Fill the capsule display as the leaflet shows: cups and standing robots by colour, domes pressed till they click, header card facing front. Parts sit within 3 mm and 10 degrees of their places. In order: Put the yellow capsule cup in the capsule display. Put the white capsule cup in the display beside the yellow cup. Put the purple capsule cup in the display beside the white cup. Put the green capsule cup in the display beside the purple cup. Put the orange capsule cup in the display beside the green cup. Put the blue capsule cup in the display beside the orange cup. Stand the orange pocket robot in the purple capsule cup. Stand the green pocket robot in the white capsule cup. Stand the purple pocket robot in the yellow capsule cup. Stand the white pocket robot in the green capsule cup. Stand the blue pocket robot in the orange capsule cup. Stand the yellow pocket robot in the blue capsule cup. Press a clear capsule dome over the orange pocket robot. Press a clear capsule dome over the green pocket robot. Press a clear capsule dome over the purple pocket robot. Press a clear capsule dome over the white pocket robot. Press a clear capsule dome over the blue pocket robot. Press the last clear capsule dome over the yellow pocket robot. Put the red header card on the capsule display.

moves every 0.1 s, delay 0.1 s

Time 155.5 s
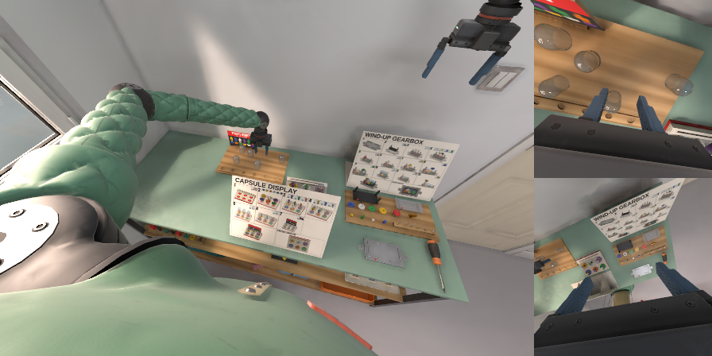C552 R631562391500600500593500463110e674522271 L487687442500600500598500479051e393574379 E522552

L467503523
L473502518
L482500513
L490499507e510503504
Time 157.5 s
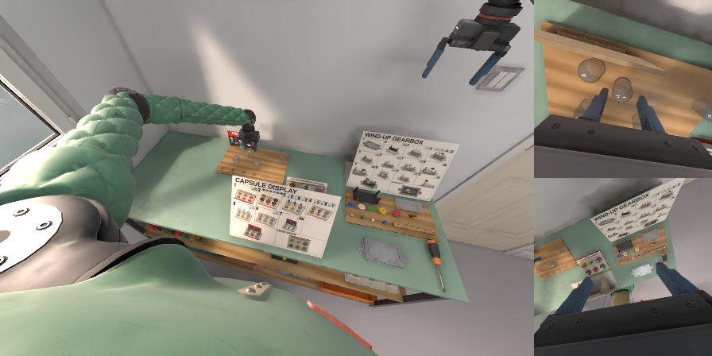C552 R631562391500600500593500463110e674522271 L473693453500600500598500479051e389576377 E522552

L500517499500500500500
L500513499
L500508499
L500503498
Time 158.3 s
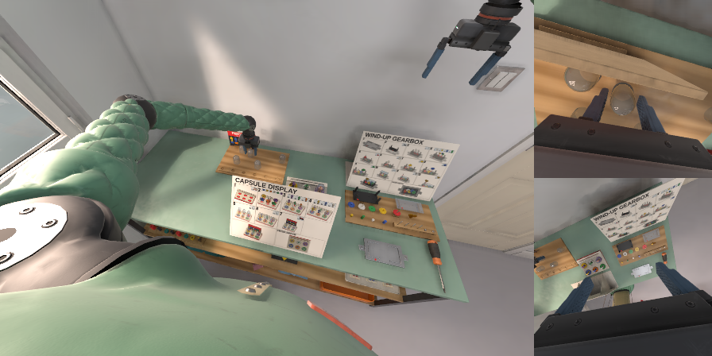C552 R631562391500600500593500463110e674522271 L473701453500600500598500479048e392581376 E522552

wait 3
L500498499500500500497
hold
hold
L500494498
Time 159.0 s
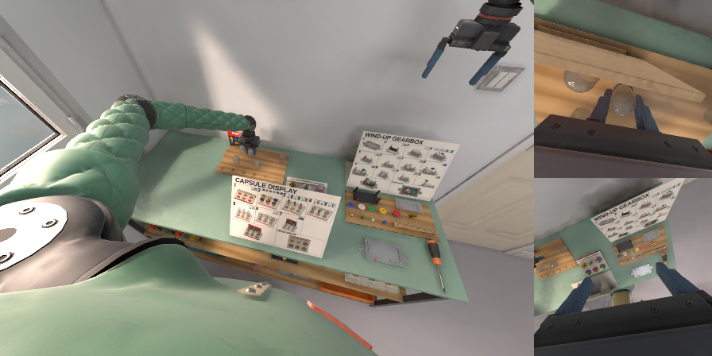C552 R631562391500600500593500463110e674522271 L473701453500600500598500479038e392581376 E522552

L500489498e509498504
L502483497
L506478494
L512476488
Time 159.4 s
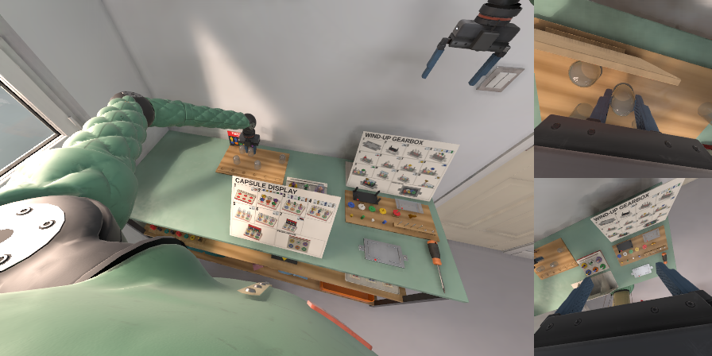C552 R630562391500600500593500463110e674522271 L474696452500600500598500479038e391579377 E522552

L519477483
L526481476
L533485471e517498508
L538490467e521499509
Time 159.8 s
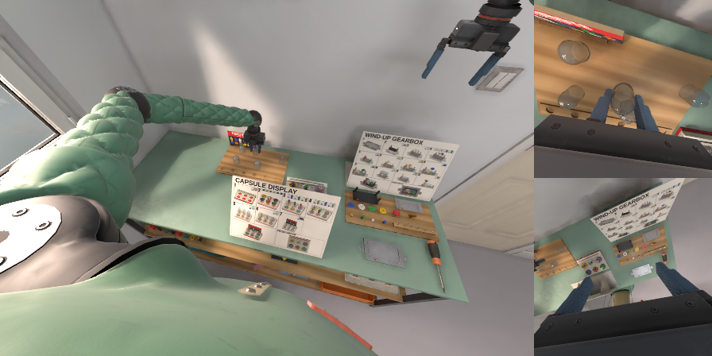C552 R631562391500600500593500463110e674522271 L485687443500600500598500479038e391574378 E522552

L540493466e524503509
L541494464e524505508
L541493463e527505509
L540493464
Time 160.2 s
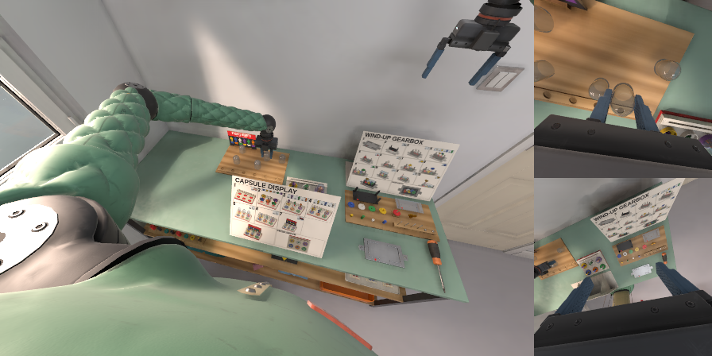C552 R631562391500600500593500463110e674522271 L499685430500600500598500479038e395574380 E522552

L541494464
L540495464
L541494464e533507508
L540494465e535505508
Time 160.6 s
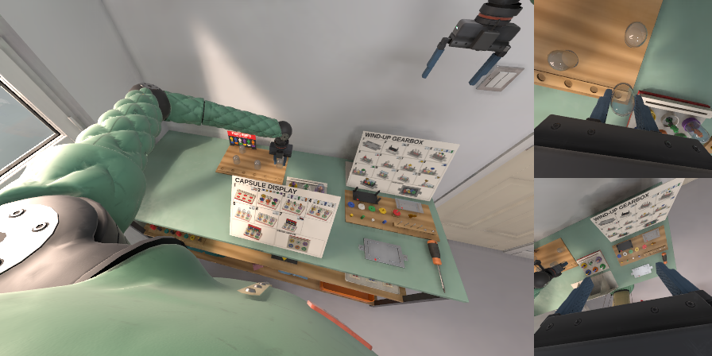C552 R630562391500600500593500463110e674522271 L517683415500600500598500479038e404576382 E522552

L540494465e535507507
L540494464e536509506
L539494465e537509505
L537496467e538509504
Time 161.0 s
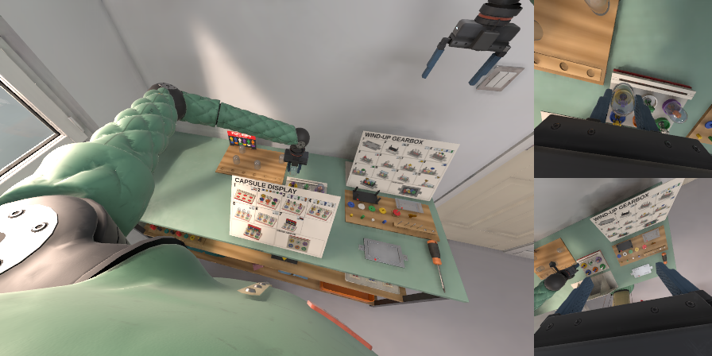C552 R630562391500600500593500463110e673522271 L536681399500600500598500479038e420577386 E522552

L531500471e536509503
L525502477
L518503484
L510503490
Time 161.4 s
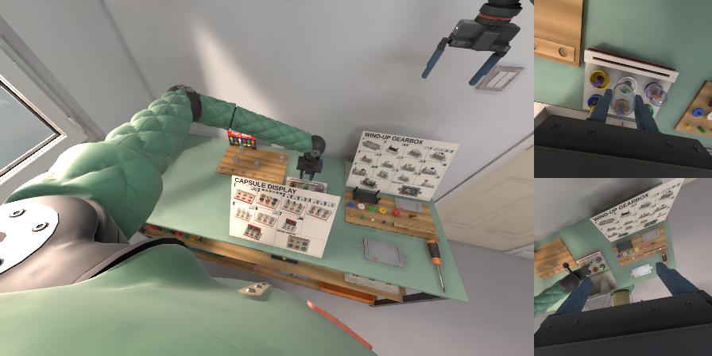C552 R630562391500600500593500463110e673522272 L547682390500600500598500479038e428579387 E522552

L504503494
hold
L499500499
hold
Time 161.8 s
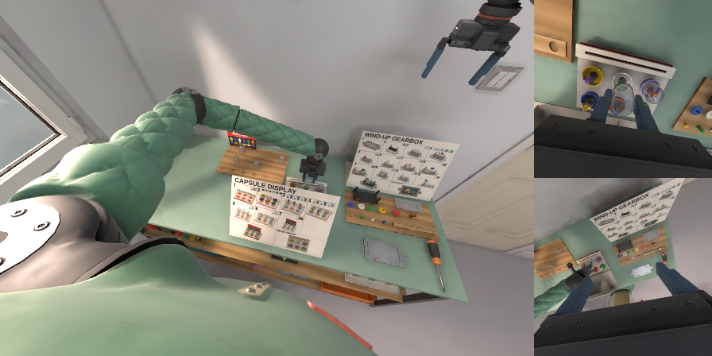C552 R630562391500600500593500463110e673522272 L549683388500600500598500479038e431581387 E522552

L499499499
hold
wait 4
L497499500
hold
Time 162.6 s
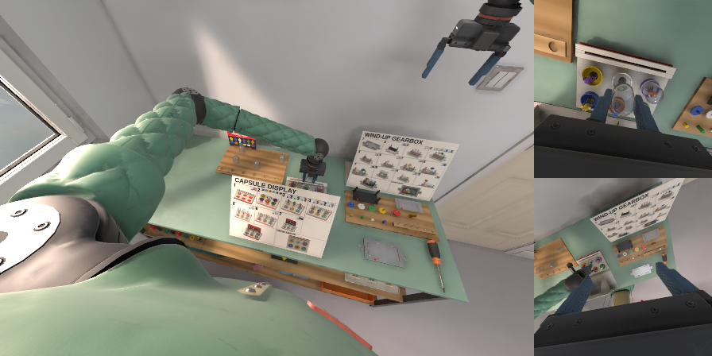C552 R630562391500600500593500463110e673522271 L549683388500600500598500479038e431581387 E522552

hold
L498498499
hold
L499499500
L499502500
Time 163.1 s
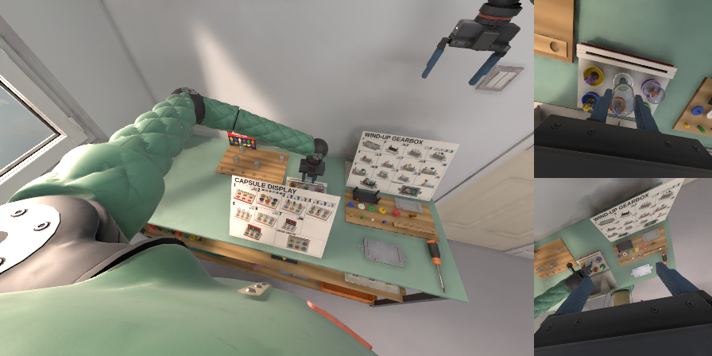C552 R630562391500600500593500463110e673522271 L549683388500600500598500479038e431581387 E522552

L499506499
L499511499
L499516500501500500490
L498520499501500500490
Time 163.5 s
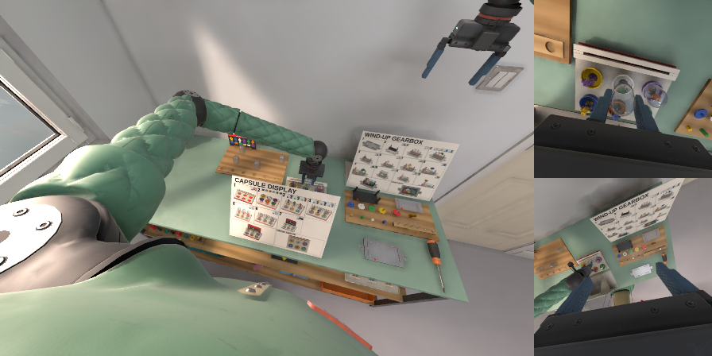C552 R630562391500600500593500463110e673522272 L549687388500600500598500479038e431583386 E522552

L499522499500500500490e511513497
L499520499
L499515499
L498511500
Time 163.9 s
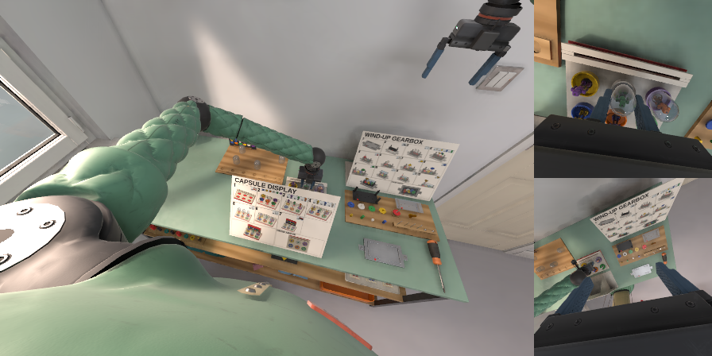C552 R630562391500600500593500463110e673522272 L549697388500600500598500479039e434588385 E522552

L498511499
L498512499
L498512499
hold
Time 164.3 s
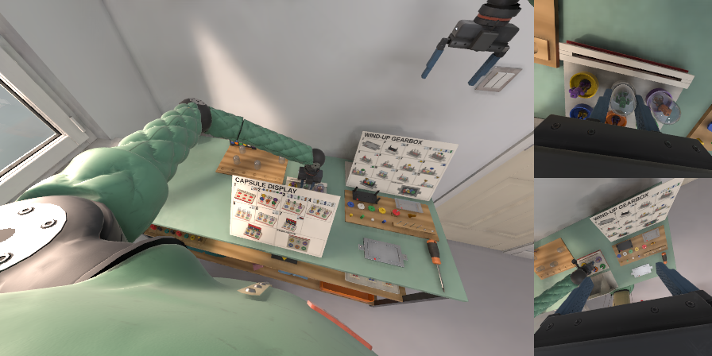C552 R631562391500600500593500463110e674522273 L550697389500600500598500479039e435589386 E522552

L498512499
L498512499
hold
hold
L497510498
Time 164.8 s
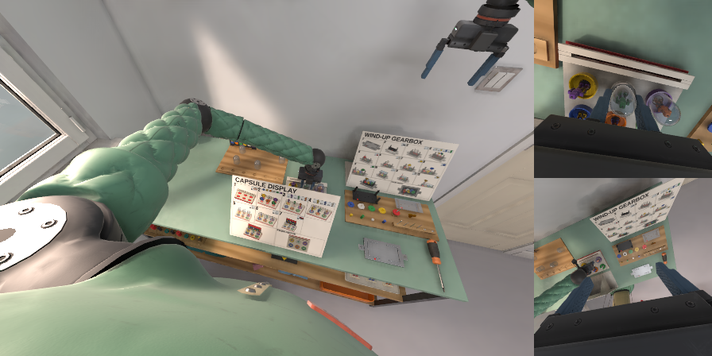C552 R631562392500600500593500463110e673523273 L550697389500600500598500479039e435589386 E522552

L497508498
L497505498
L497502498
L498499498
L498496498
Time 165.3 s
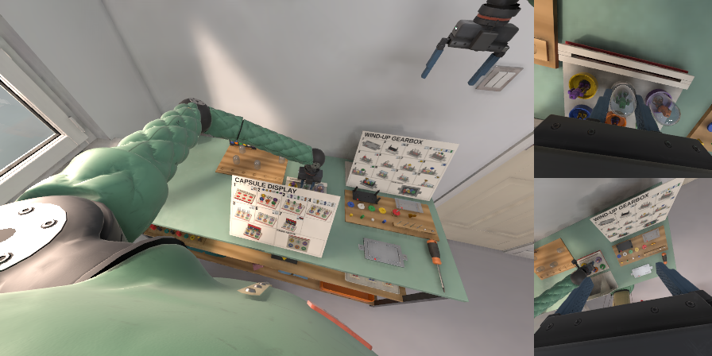C552 R631562391500600500593500463110e673522272 L549697389500600500598500479039e434589385 E522552

L498495498
L498494498
hold
hold
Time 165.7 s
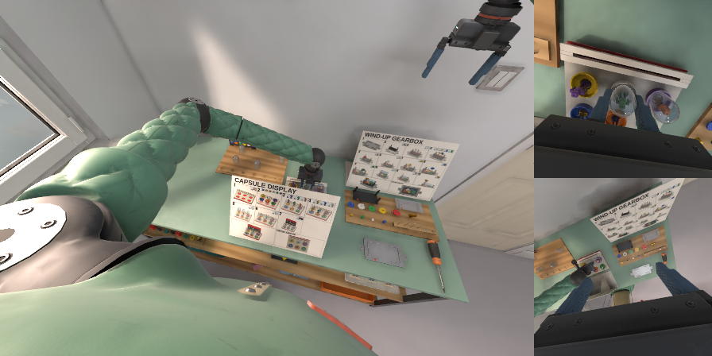C552 R630562391500600500593500463110e673522271 L549696388500600500598500479039e433588385 E522552

hold
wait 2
L498500499
L498502499
L499503499
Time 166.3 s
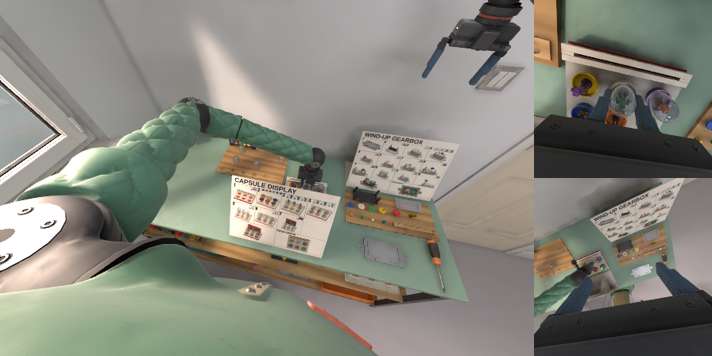C552 R630562391500600500593500463110e673522271 L549696388500600500598500479039e433588385 E522552

L499502499500500500512
L499501499
hold
hold
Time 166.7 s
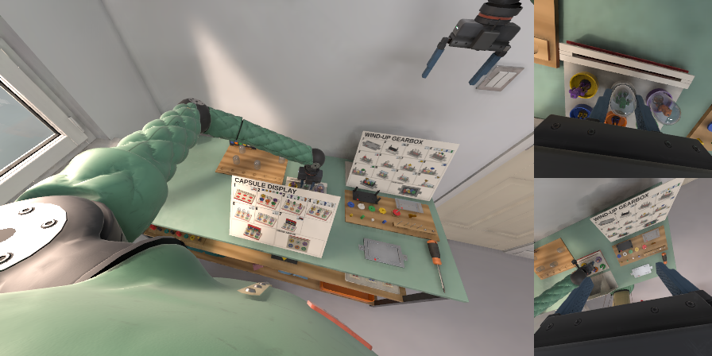C552 R630562391500600500593500463110e673522271 L549697388500600500598500479049e433589385 E522552

L499498500e507501500
L499494499e506498501
L499488499e504497501
L498480500e501493502
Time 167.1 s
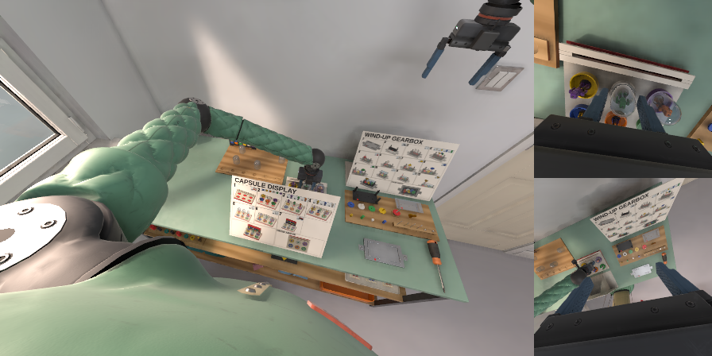C552 R630562391500600500593500463110e673522271 L549697388500600500598500479051e434588385 E522552

L497473502e498489503
L492469505e494487503
L486469509501500500500e489485503
L478474517
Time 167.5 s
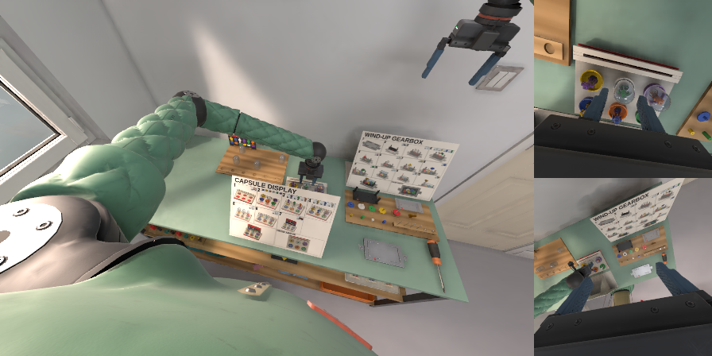C552 R630562391500600500593500463110e673522271 L548687389500600500598500479051e430582386 E522552

L472483522502500499500
L464491529503500499500
L459499532503500499500e473495496
L456503535503500500500e473496495
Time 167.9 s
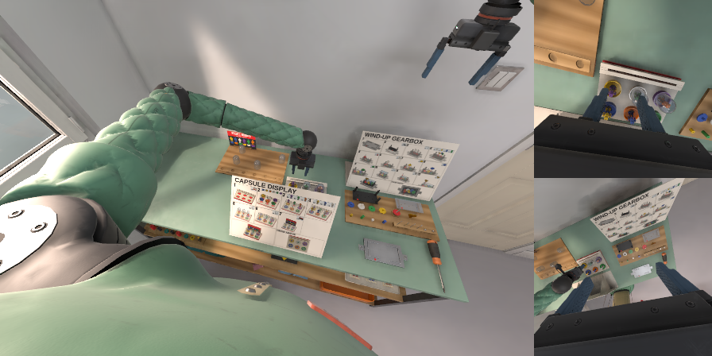C552 R630562391500600500593500463110e673522272 L536679399501600504598500479051e418576386 E522552

L455504536504500500500e473498494
L456505535504500499500e474500493
L456504536504500499500e475498493
L455504536504500499500e478500493
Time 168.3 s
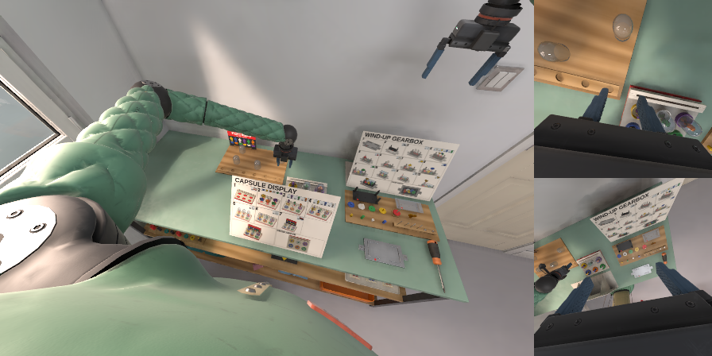C552 R630562391500600500593500463110e674522271 L518681414502600509598500479051e404574383 E522552

L455504535504500499500e478501492
L455504536504500499500e482501493
L456504536504500500500
L457504535504500500500
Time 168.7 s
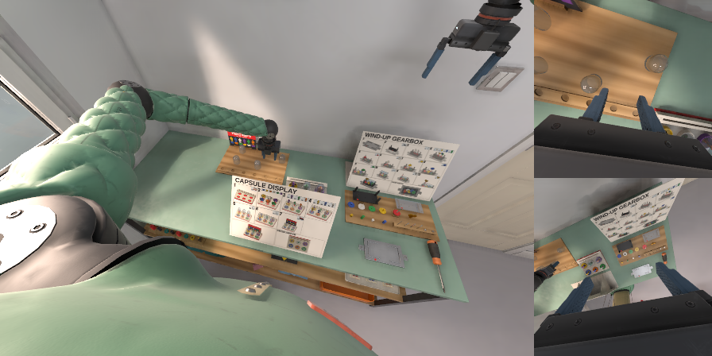C552 R631562391500600500593500463110e674522271 L499684430503599514598500479051e391572379 E522552

L457503535504500499500e488503494
L456503536504500499500e490502495
L457503535504500499500e493503496
L458503533504500499500e494506496
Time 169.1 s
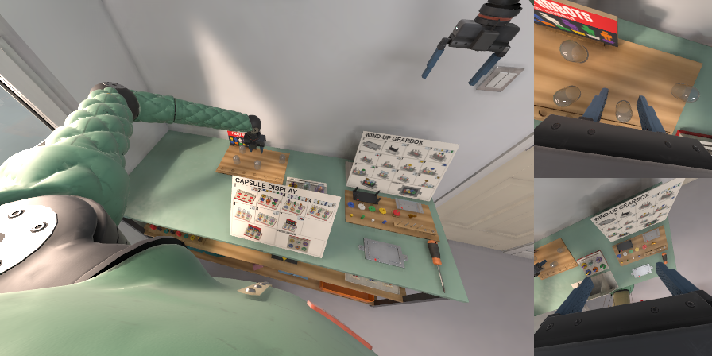C552 R631562391500600500593500463110e674522271 L478686447505598520598500479051e381571374 E522552

L462502531503500499500e498505498
L468502526503500500500
L474501521503500500500
L483500513
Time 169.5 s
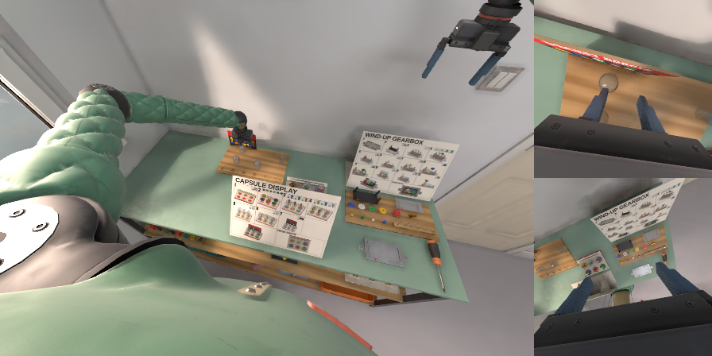C552 R631562391500600500593500463110e674522271 L463688460505597524598500478051e377572371 E522552

L490499507
L496498502
hold
hold
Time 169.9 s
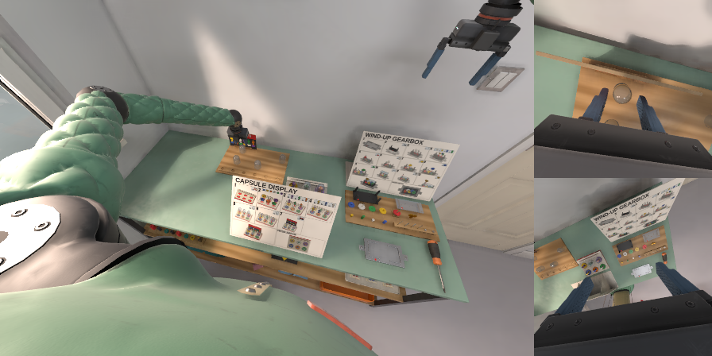C552 R631562391500600500593500463110e674522271 L459688464506597525598500478051e377572371 E522552

hold
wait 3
L502498498
hold
hold
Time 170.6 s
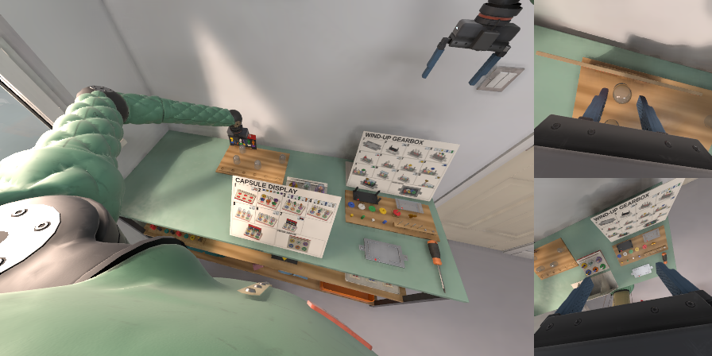C552 R631562391500600500593500463110e674522271 L459688464506597525598500478051e377572371 E522552

hold
L501501498501500500500
L501505498
L501511498
L501515499
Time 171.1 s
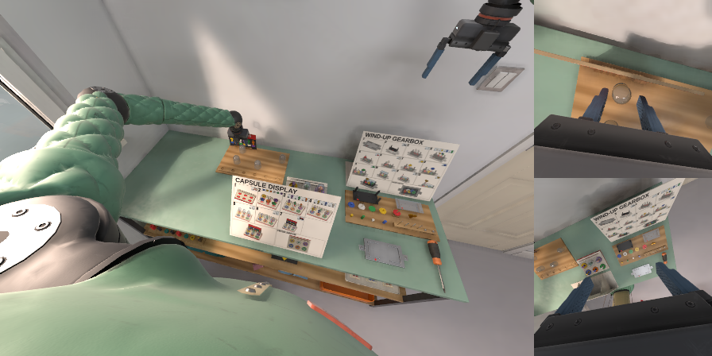C552 R631562391500600500593500463110e674522271 L459690463506597525598500478051e377573371 E522552

L501517499e518512507
L501516498
L500512499
L500508498
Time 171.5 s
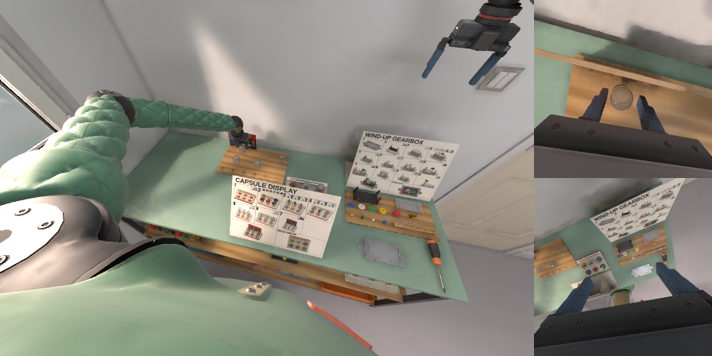C552 R631562391500600500593500463110e674522271 L459697463506597525598500478051e380576372 E522552

L501502498
hold
hold
L500498499500500500485
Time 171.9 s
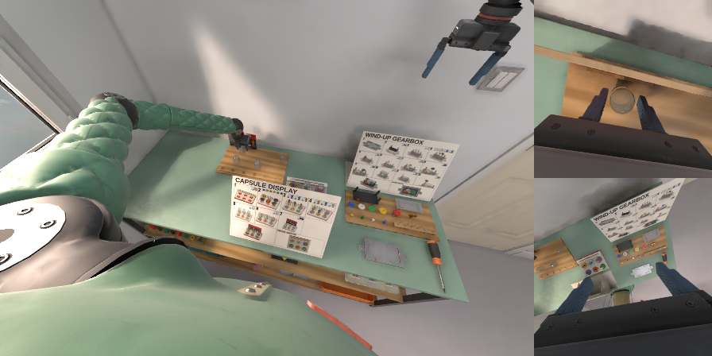C552 R631562391500600500593500463110e674522271 L459700463506597526598500478051e381578372 E522552

hold
hold
hold
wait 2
L500493498500500500497
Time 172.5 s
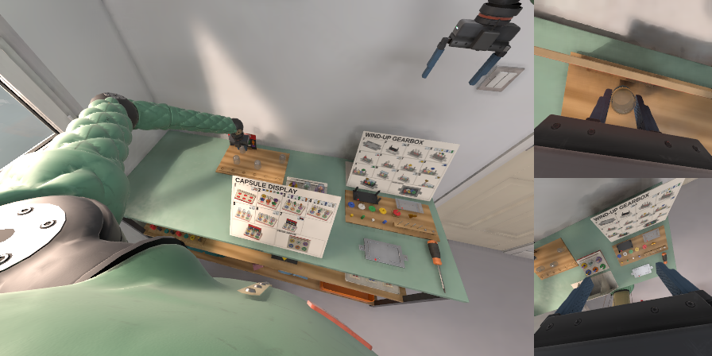C552 R631562391500600500593500463110e674522271 L459700463506597525598500478038e381578372 E522552

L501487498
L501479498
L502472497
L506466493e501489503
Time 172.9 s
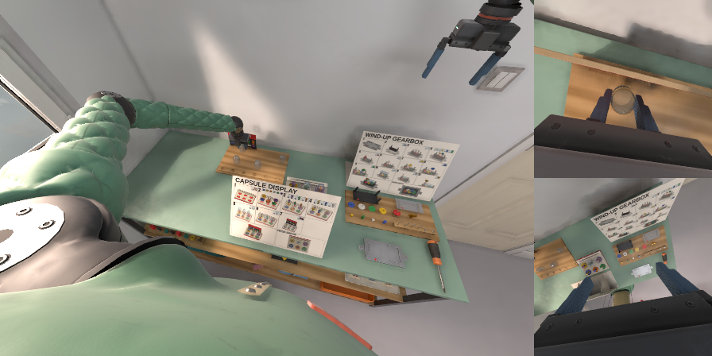C552 R631562391500600500593500463110e674522271 L460696463506597525598500478038e379576371 E522552

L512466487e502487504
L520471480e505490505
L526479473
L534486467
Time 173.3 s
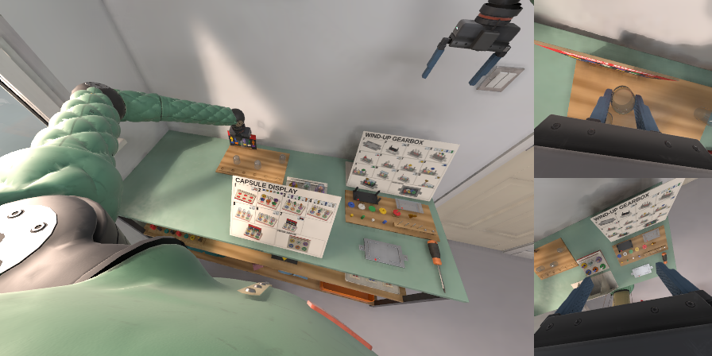C552 R631562391500600500593500463110e674522271 L464683459506597525598500478038e376569371 E522552

L539494462
L540498460e520506510
L540498460e524505512
L541497459e525506512
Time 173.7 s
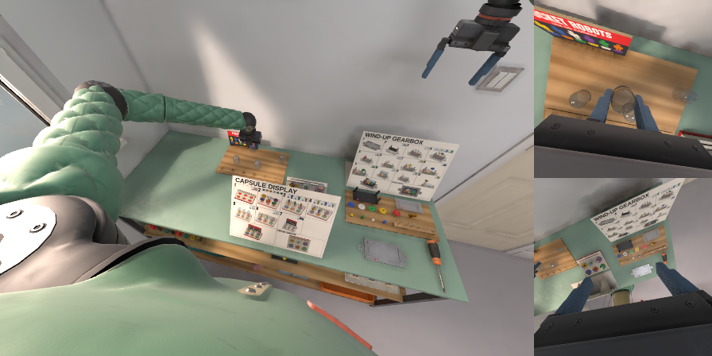C552 R631562391500600500593500463110e674522272 L480680444506597526598500479038e378569372 E522552

L541498459e527509512
L542498458e529510512
L540498460e530509512
L542498459
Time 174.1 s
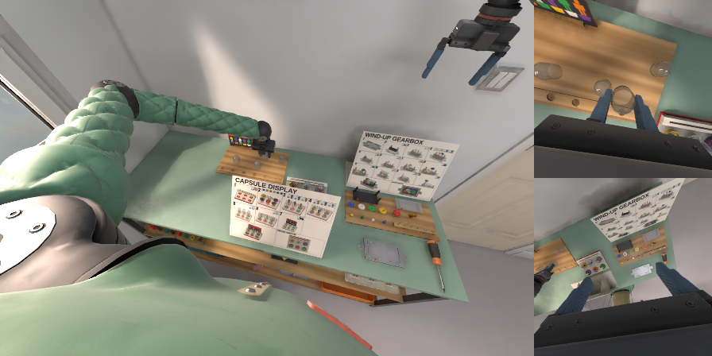C552 R631562391500600500593500463110e674522272 L500680424506597526598500479038e388571377 E522552

L540498460
L541498459e536513511
L540498460e538511511
L539500462e539512510
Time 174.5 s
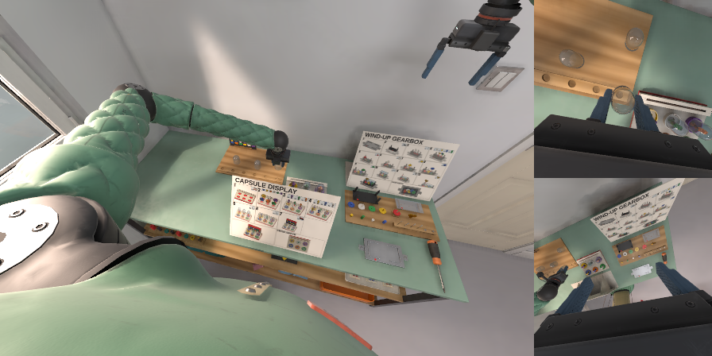C552 R631562391500600500593500463110e674522272 L515679410506597525598500479038e396575380 E522552

L534502466e536513508
L526504473e531514505
L518505479e524512503
L511504487
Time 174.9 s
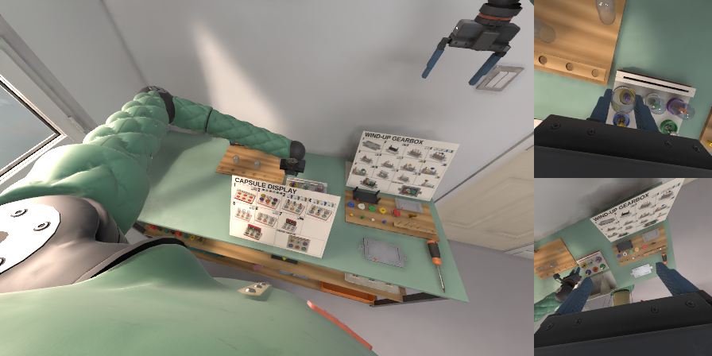C552 R630562391500600500593500463110e673522272 L529681396505597525598500479038e409579383 E522552

L505504493
L501502497
hold
hold
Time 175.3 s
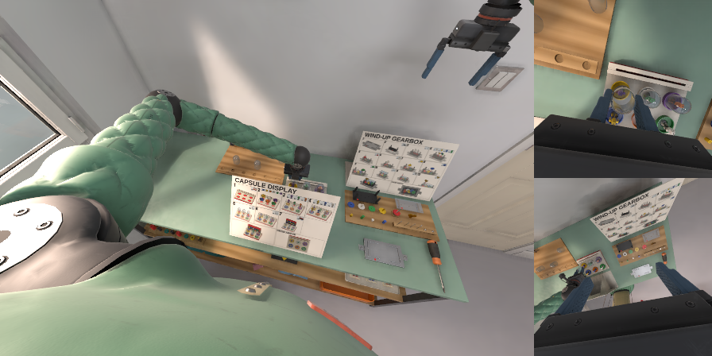C552 R630562391500600500593500463110e673522272 L533683392506597525598500478038e413581384 E522552

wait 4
L498499500
hold
L498499500
hold
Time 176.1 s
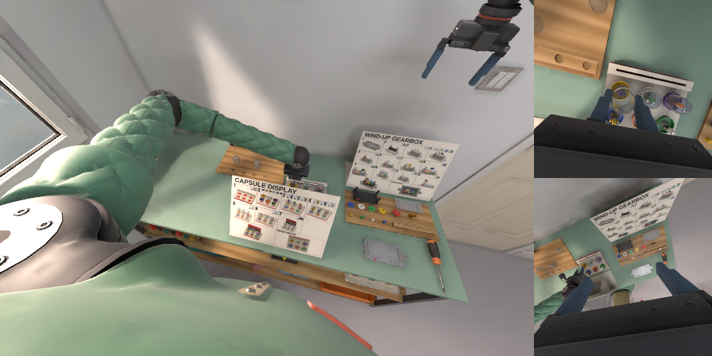C552 R630562391500600500593500463110e673522272 L533683392506597525598500478038e412581384 E522552

hold
L499502499
L499507498
L499513498
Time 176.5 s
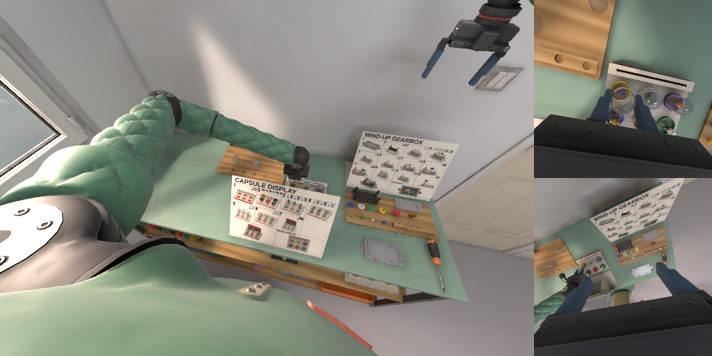C552 R630562391500600500593500463110e673522272 L533685392506597525598500478038e413582383 E522552

L499517499500500500490
L499520500500500500490e510511499
L498521500500500500490e511511499
L498519500
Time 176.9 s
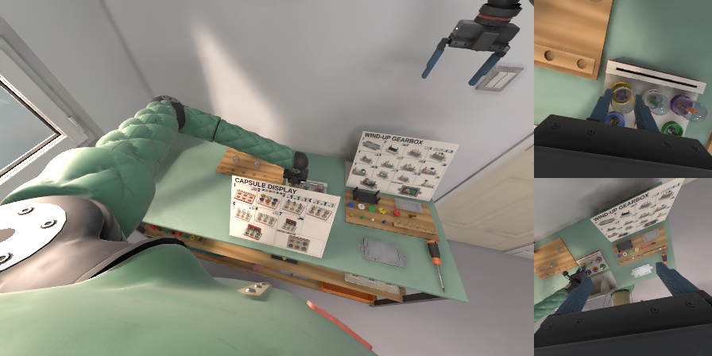C552 R630562391500600500593500463110e673522272 L533692392506597525598500478038e414585383 E522552

L499516499
L500510500
L499511500
L499513500
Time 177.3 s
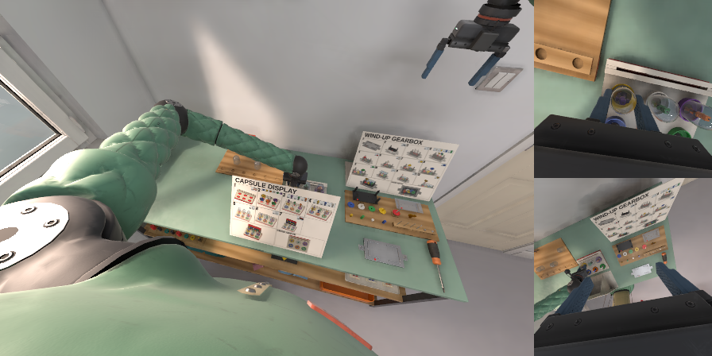C552 R631562391500600500593500463110e674522272 L533697393505597526598500478039e416589383 E522552

hold
L499513500
hold
hold
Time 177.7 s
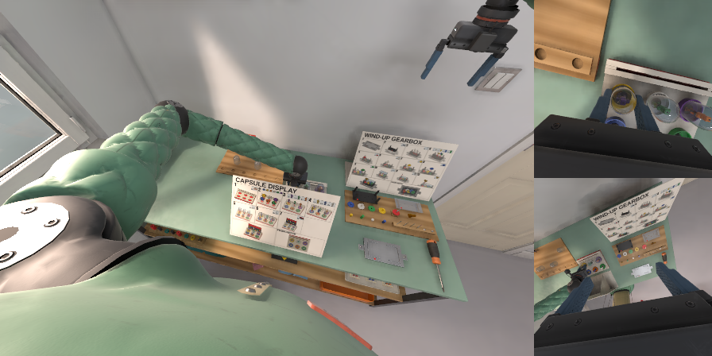C552 R631562392500600500593500463110e674523274 L533697394505597526598500479039e416589384 E522552

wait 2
L498511499
L498510498
L498507498
L498503498
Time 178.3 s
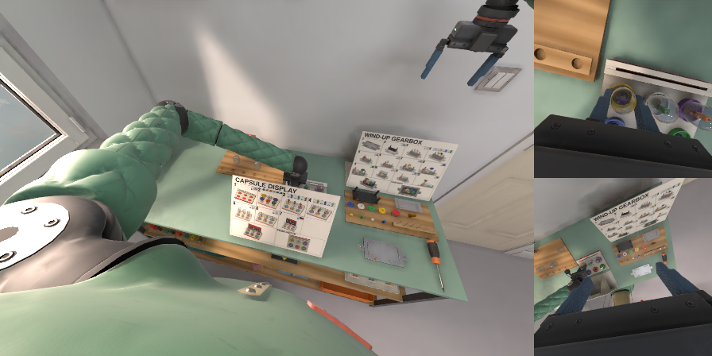C552 R631562392500600500593500463110e673523273 L533697394506596526598500478039e416589383 E522552

L498500498
L498497498e505498502
L498495498
L499494498
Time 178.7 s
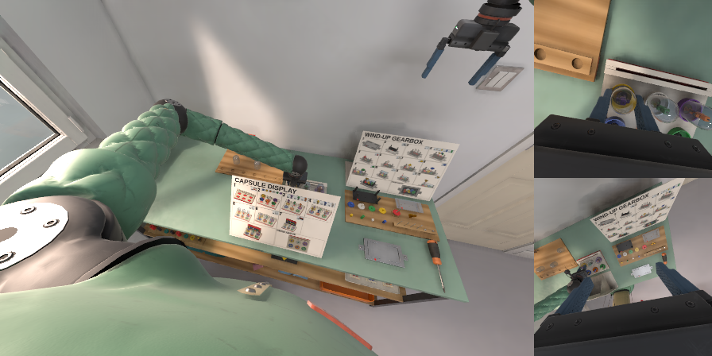C552 R631562391500600500593500463110e673522272 L532696392506597525598500478039e415587382 E522552

hold
hold
hold
hold
hold
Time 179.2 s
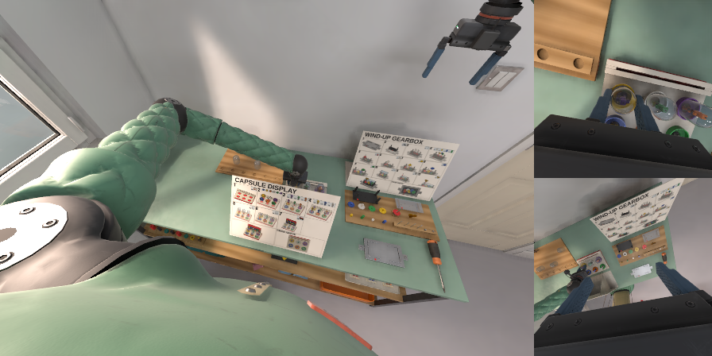C552 R630562391500600500593500463110e673522272 L533695393506597525598500478039e415587383 E522552

L499500499
L499502499
L498503499
L498502499500500500512
hold
